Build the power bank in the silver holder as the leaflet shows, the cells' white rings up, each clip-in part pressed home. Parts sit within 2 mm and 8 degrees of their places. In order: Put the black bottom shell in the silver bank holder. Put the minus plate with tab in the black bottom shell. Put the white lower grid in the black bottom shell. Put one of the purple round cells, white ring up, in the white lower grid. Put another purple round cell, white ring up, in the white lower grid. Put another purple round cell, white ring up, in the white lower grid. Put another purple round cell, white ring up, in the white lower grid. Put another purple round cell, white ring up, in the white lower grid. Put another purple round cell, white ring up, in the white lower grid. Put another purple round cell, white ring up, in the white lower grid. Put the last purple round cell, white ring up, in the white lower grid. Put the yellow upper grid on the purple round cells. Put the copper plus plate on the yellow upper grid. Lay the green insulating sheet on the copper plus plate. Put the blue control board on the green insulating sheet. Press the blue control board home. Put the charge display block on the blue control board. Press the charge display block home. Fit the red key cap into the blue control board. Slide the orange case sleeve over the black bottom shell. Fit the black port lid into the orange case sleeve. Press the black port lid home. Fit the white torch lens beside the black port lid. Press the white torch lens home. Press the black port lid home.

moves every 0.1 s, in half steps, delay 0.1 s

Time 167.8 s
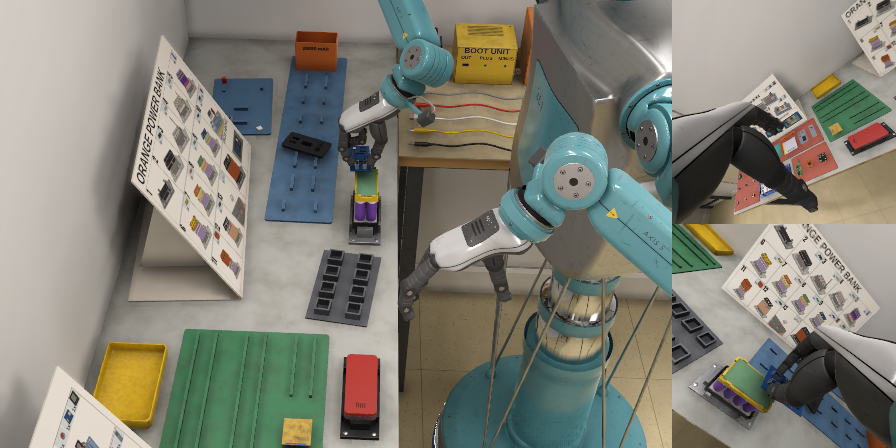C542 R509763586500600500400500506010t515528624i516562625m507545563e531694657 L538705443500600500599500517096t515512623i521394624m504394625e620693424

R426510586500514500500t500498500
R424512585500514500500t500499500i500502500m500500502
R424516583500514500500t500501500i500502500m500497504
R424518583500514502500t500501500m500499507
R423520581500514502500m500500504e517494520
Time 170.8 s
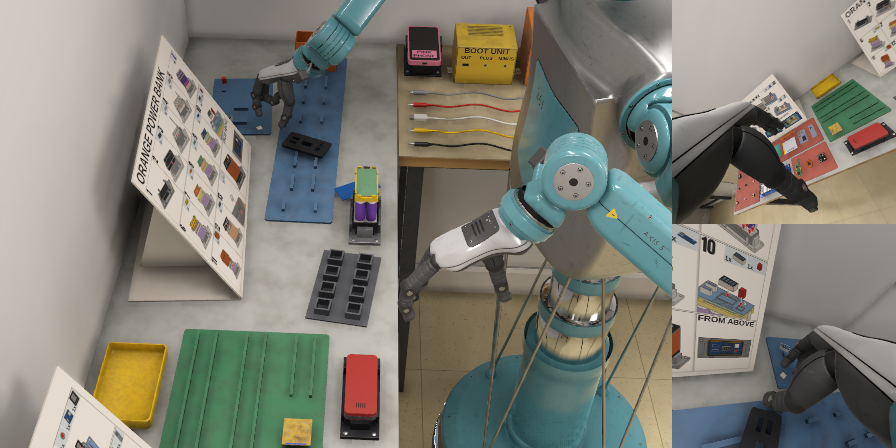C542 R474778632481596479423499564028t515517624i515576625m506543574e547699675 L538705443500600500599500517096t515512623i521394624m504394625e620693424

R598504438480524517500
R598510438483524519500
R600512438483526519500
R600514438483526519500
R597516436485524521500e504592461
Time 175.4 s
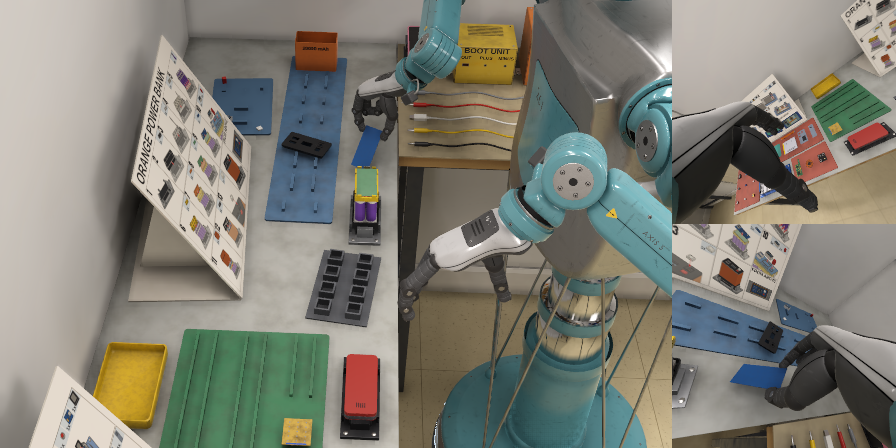C542 R520772619499600499415500552020t515523624i516572626m506545563e559718677 L538705443500600500599500517096t515512623i521394624m504394625e620693424

R495496531526476486500
R495500535528476486500
R494500537528474488500
R496502537529474491500
R496502539529476493500
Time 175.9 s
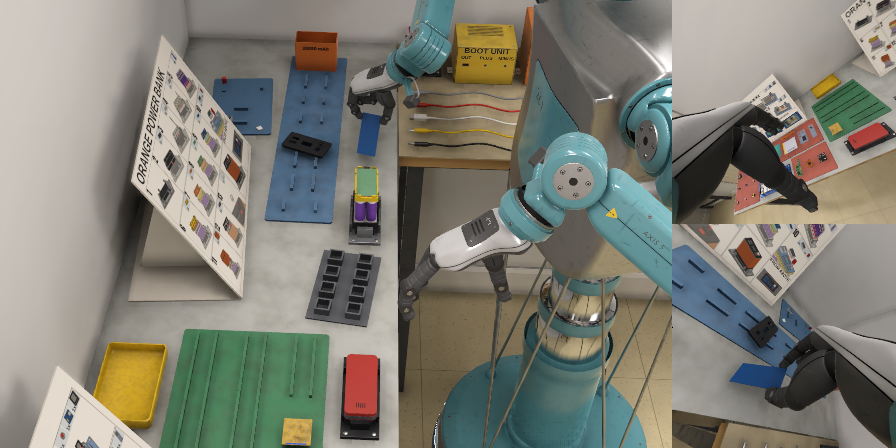C542 R519771628509597523406500533020t515523624i516572626m506545563e559714678 L538705443500600500599500517096t515512623i521394624m504394625e620693424

R496502539529476493500
R496504539531476493500
R498504539532476495500
R498502537530476497500
R498502539530476499500
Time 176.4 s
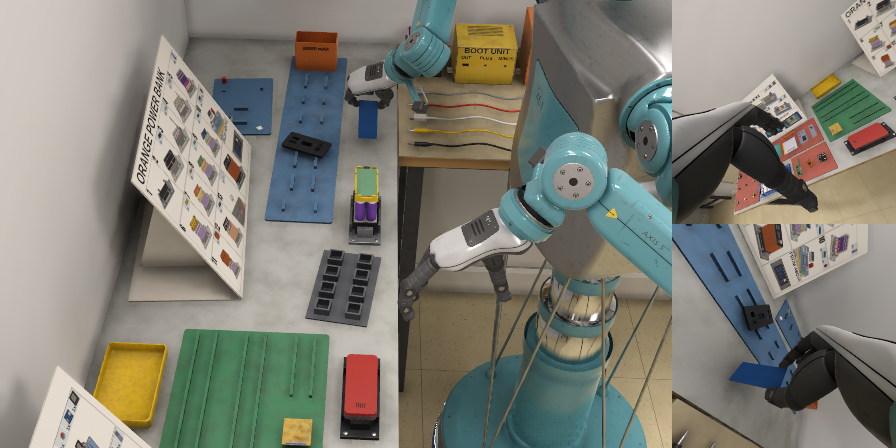C542 R518772641505584553400500509020t515523624i516572626m506545563e561711681 L538705443500600500599500517096t515512623i521394624m504394625e620693424

R500504538530476499500
R500506538528476500500
R500504536527478502500
R500502526521482503500
R501502518514488502500t502508498
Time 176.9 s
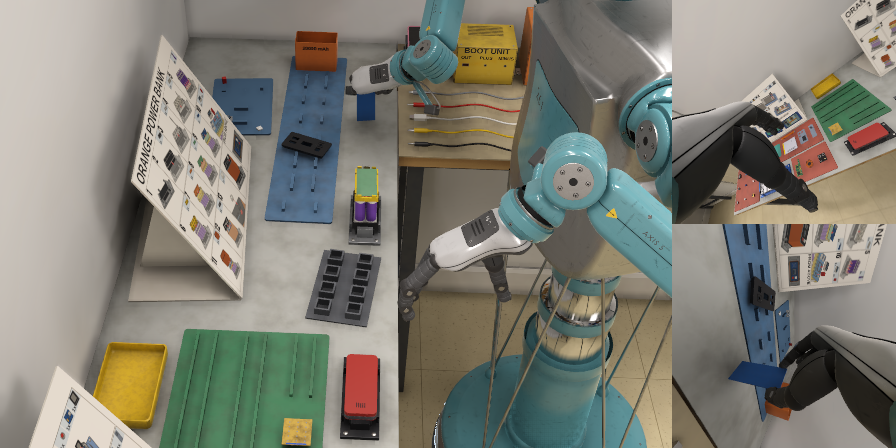C542 R517772651492569572401500489020t515523624i516572626m506545563e565709683 L538705443500600500599500517096t515512623i521394624m504394625e620693424

R499502508508494501500
hold
hold
R500510500506500501500
R500518498510500502500
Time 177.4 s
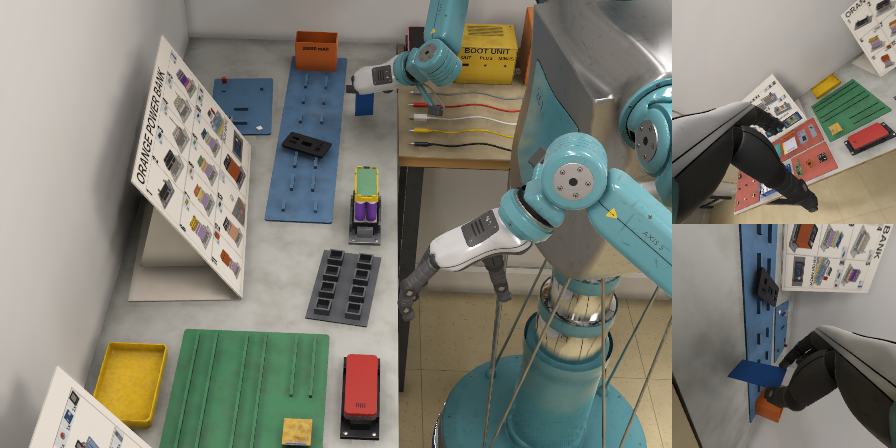C542 R517772653487564576401500483020t517523624i516572626m506545563e566709684 L538705443500600500599500517096t515512623i521394624m504394625e620693424

R500520498510500502500
R501516496508500501500
R503514491
R502510486
R502508484t499508499
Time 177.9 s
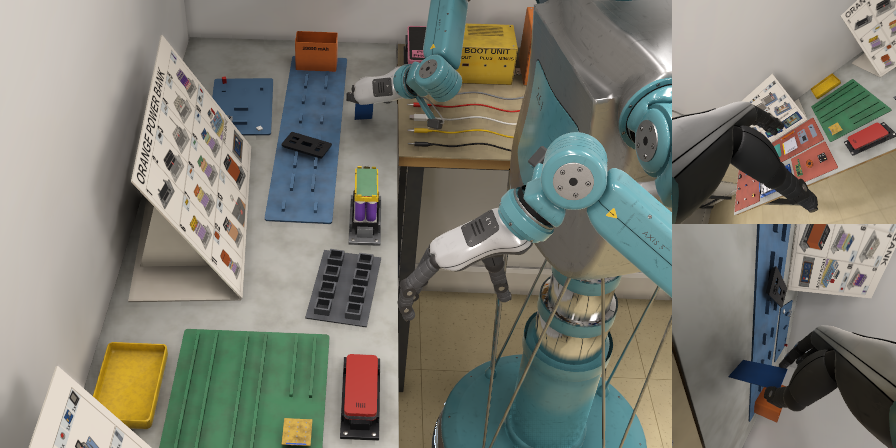C542 R517776652486558580401500483020t516523624i515572626m506545563e563715680 L538705443500600500599500517096t515512623i521394624m504394625e620693424

R503510481
R503512483
R503512483
R502512484
R502512484
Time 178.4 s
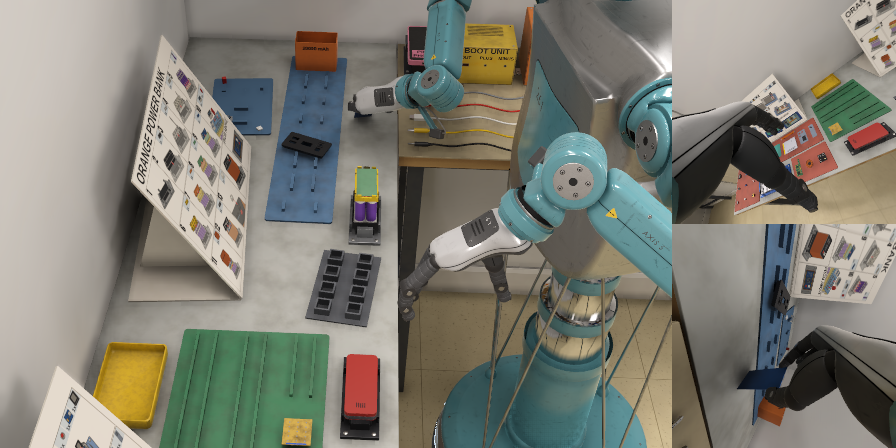C542 R518779647487558580401500483020t515523624i516572626m506545563e561720677 L538705443500600500599500517096t515512623i521394624m504394625e620693424

R502512486
R504512485
R503508491t502508499
hold
hold
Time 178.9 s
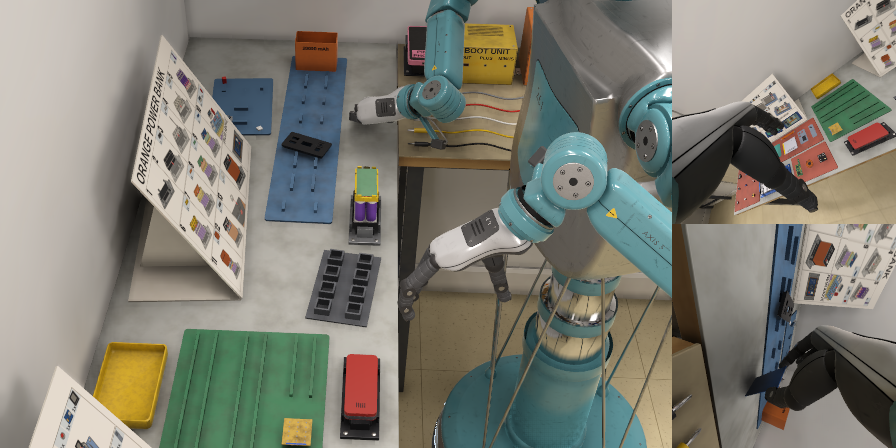C542 R518782644487558580401500483020t515523624i516572626m506545563e560723675 L538705443500600500599500517096t515512623i521394624m504394625e620693424

R501508494
R502516488
R502520488
R502522488
R500522490498500500500
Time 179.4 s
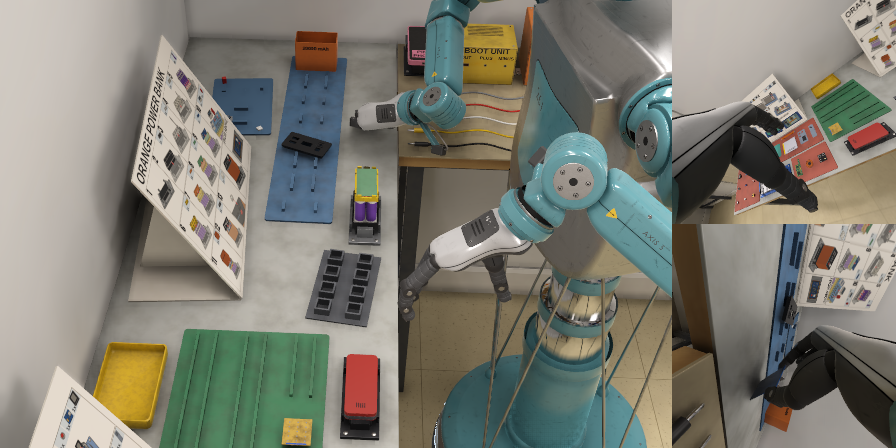C542 R518785642487558581401500483020t516523625i516572626m506545563e560726672 L538705443500600500599500517096t515512623i521394624m504394625e620693424

R501522492496500501500
R501520494494500499500
R501520496494500499500
R500516498
R500512498498500500500t500506499i500494499
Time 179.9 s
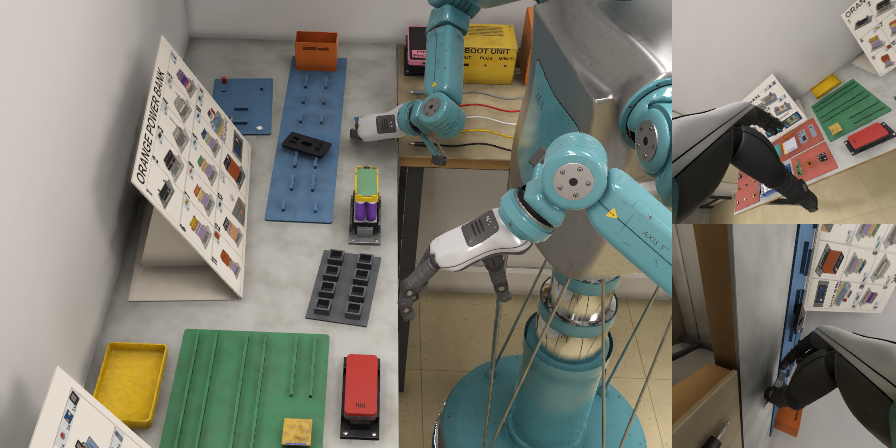C542 R519791640487561578401500483020t516523625i516572626m506545563e560728671 L538705443500600500599500517096t515512623i521394624m504394625e620693424

Rt500502500i500498500
Rt500499500i500501500
Rt500499500i500501500
Rt500498500i500502500
Rt500497500i500502500
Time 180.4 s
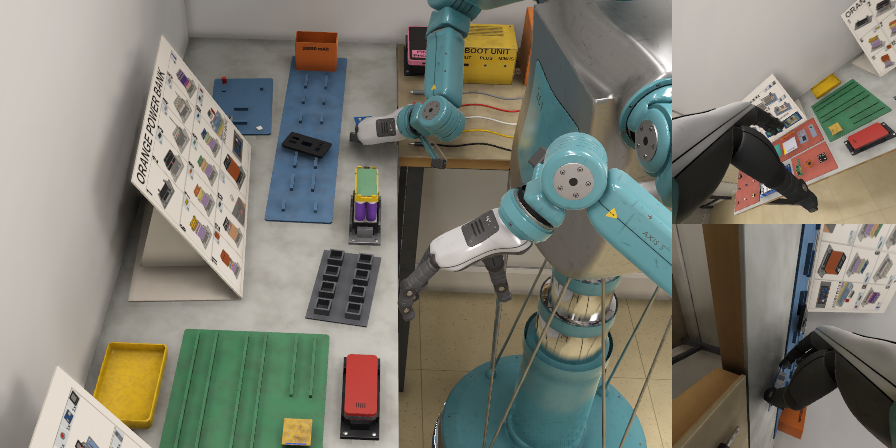C542 R519792640487561578401500483023t516522625i515574626m506545563e560729671 L538705443500600500599500517096t515512623i521394624m504394625e620693424

Rt500494500i500504500m500500502
Rt500495500i500503500m500499506
Rt500497500i500501500m500498507
Rm500499507
Rm500500505
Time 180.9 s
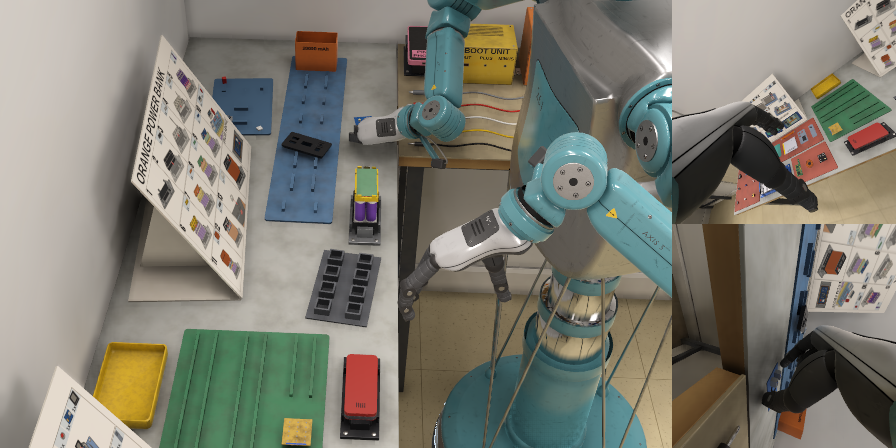C542 R519792640487561578401500483028t515517625i515577626m506543569e560729671 L538705443500600500599500517096t515512623i521394624m504394625e620693424

Rm500501504
hold
hold
R500498500
R500484500e495488505
R500470500498500500500t500504500i500496500e494482511
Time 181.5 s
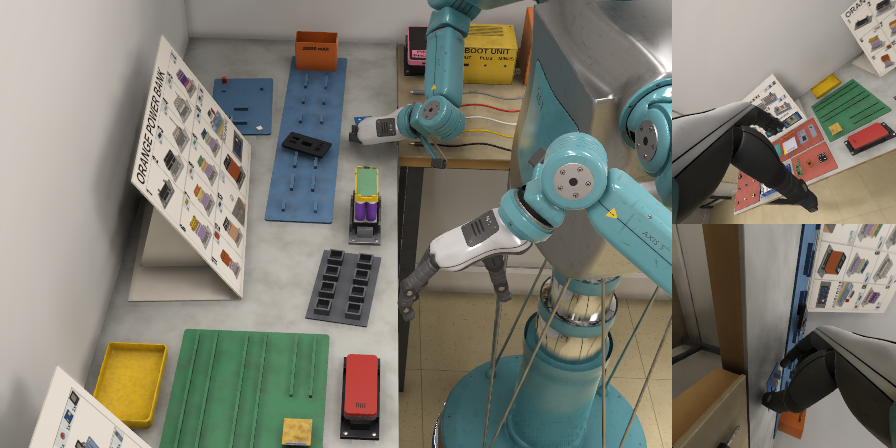C542 R519791640487561578401500483029t515516625i515577626m506544574e560728671 L538705443500600500599500517096t515512623i521394624m504394625e620693424

R500472502490500498500t500506500i500494500
R499480504481500497500
R497486507475500496500t500504499i500496499
R499490506469500495500t500507498i501492498m500500498
R499494506465500493500t500501500i500499500m500500501
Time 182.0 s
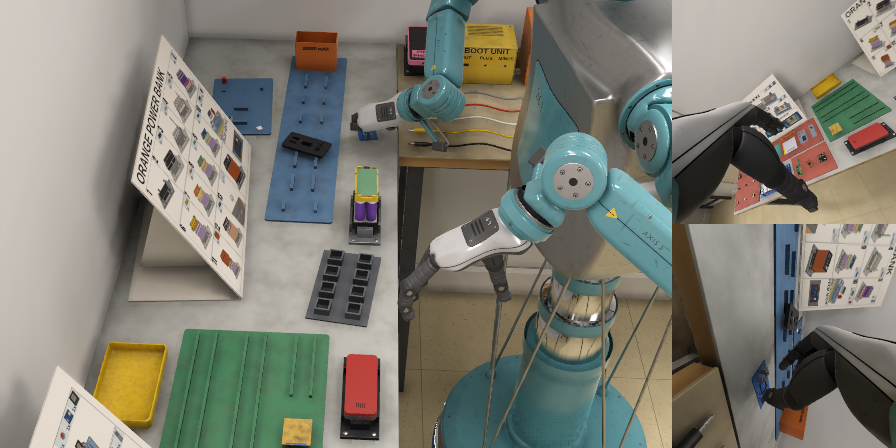C542 R519786640489573568401500483019t516523624i515570625m506544574e563719678 L538705443500600500599500517096t515512623i521394624m504394625e620693424

R499494508463500494500m500500501
R497494509465500493500
R499494508465500493500
R499494508465500495500
R499494508463500496500
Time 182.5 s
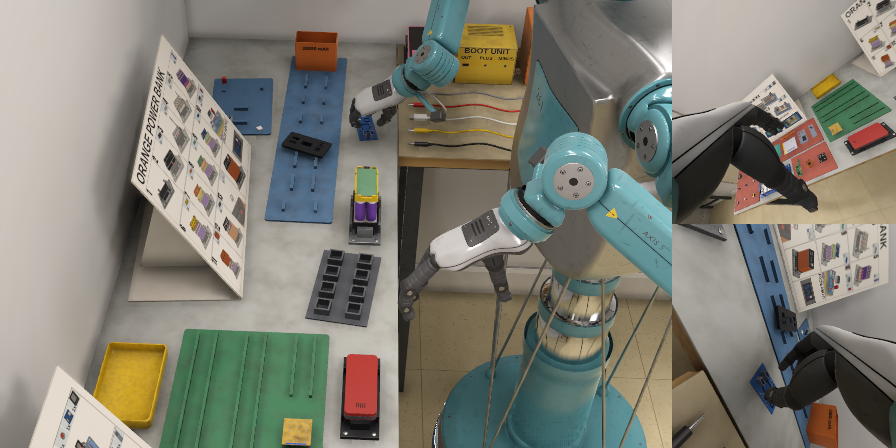C542 R518785641494591541401500483019t515523625i515570626m506544574e570705687 L538705443500600500599500517096t515512623i521394624m504394625e620693424

R497494509463500494500
R497494509465500493500
R497494509467500495500
R499496506469500495500
R499498506475500496500
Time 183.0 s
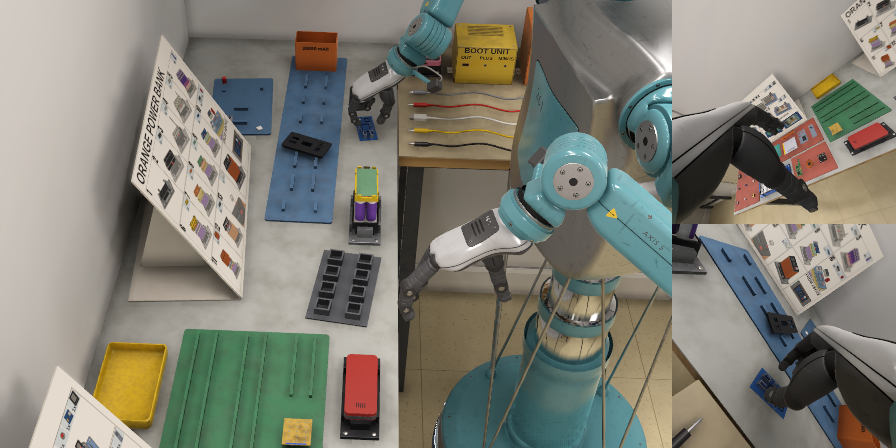C542 R518784642498599510401500484019t515523625i515570626m506544574e577692691 L538705443500600500599500517096t515512623i521394624m504394625e620693424

R499498504484500498500
hold
hold
hold
hold
R500518498500502500500
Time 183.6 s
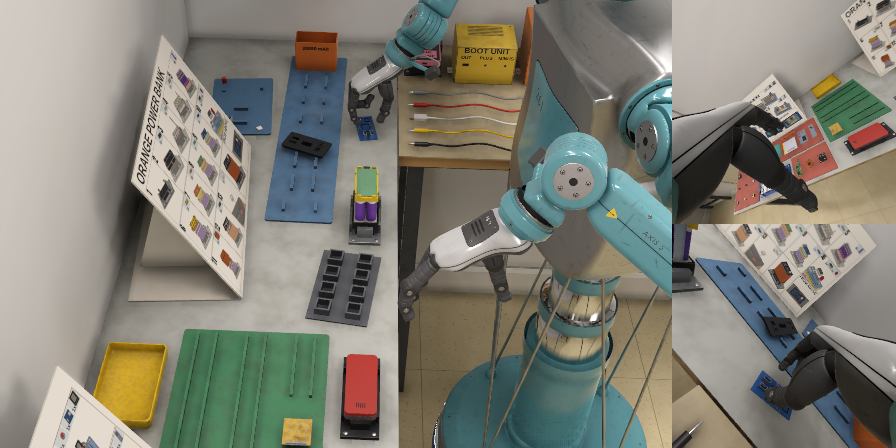C542 R518783642500600500401500484019t515523625i515570626m506544574e578690691 L538705443500600500599500517096t515512623i521394624m504394625e620693424

R500534498498504500500
R500536500
R502526500t500504500i500497500
R500516500t500506500i500494500
hold
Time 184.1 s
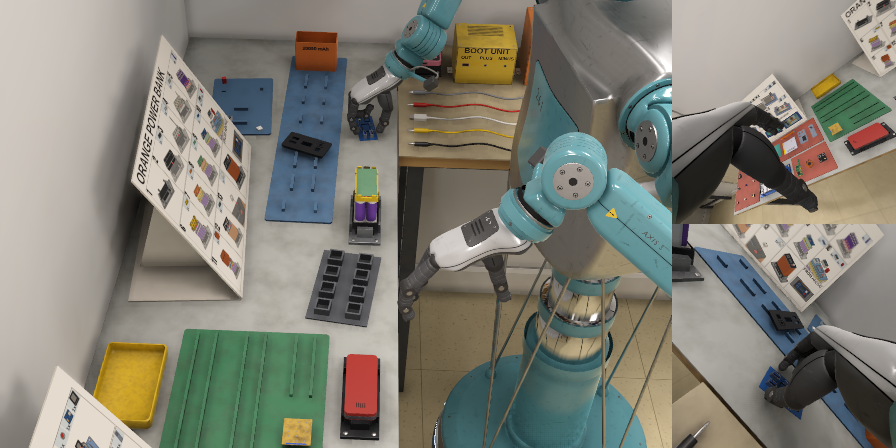C542 R518790642500600499401499486017t516525625i516569626m506544574e576695690 L538705443500600500599500517096t515512623i521394624m504394625e620693424

R500502500t500505500i500494500
Rt499505500i500494500
Ri500496500
Rt500504498i501494498
Rt501507498i501491497m500500498
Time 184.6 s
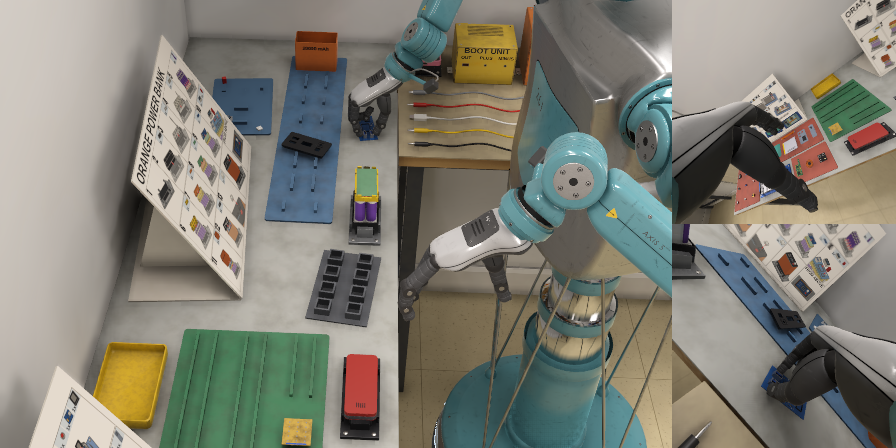C542 R518791642499600499401499486009t515530625i515563626m506544574e576695690 L538705443500600500599500517096t515512623i521394624m504394625e620693424

Rt501511497i502488496m500500497
Rt501510498i501491498
R500500498t501511498i502490498m500500497
R497490494t501512497m500500497
R492478487t501513497i502488497m500500497
